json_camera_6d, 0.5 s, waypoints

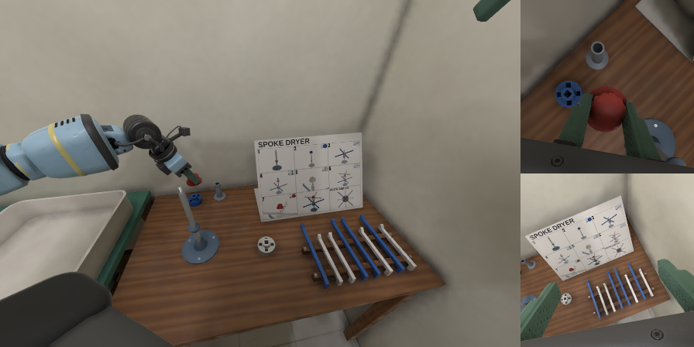R 301 -177 178, 2 24 97, 100 1 -2, 110. L -229 13 591, 30 56 77, 67 45 -59, 34. Base. Head 22 37. Camera 1299, 0 -80 -60
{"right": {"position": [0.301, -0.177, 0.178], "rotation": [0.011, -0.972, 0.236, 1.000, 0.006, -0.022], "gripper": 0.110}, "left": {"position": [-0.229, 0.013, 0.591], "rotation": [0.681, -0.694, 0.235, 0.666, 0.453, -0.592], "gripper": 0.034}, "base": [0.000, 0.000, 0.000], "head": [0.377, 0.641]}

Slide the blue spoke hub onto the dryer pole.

{"right": {"position": [0.301, -0.177, 0.178], "rotation": [0.011, -0.972, 0.236, 1.000, 0.006, -0.023], "gripper": 0.110}, "left": {"position": [-0.229, 0.013, 0.591], "rotation": [0.681, -0.694, 0.235, 0.666, 0.453, -0.593], "gripper": 0.022}, "base": [-0.017, 0.009, 0.264], "head": [0.376, 0.641]}
